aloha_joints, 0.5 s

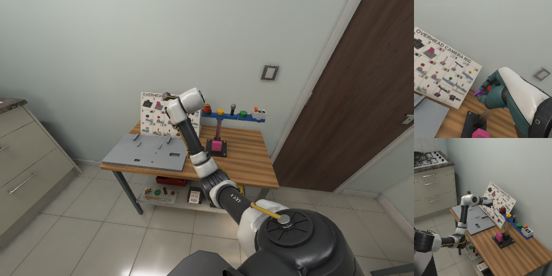R joints 46 17 98 -20 -88 35, 602 -429 309, 36 -22 -90, 60 -68 41, 0, tips 15 39 124, 18 57 125, 7 45 62, -10 43 56, -22 41 51. Torso joints 295. Base. Head -41 36. Camera 95 -61 645, 56 -53 -63, -66 -75 5
[0.800, 0.291, 1.713, -0.345, -1.527, 0.615, 0.00, 0.015, 0.039, 0.124, 0.018, 0.057, 0.125, 0.007, 0.045, 0.062, -0.010, 0.043, 0.056, -0.022, 0.041, 0.051, 0.295, 0.000, 0.000, 0.000, -0.717, 0.629]

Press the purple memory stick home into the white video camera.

[0.759, 0.726, 1.760, 0.077, -1.542, 0.693, 0.00, 0.021, 0.062, 0.114, 0.020, 0.035, 0.115, 0.007, 0.045, 0.062, -0.010, 0.043, 0.056, -0.021, 0.041, 0.051, 0.295, 0.000, 0.000, 0.000, -0.715, 0.629]
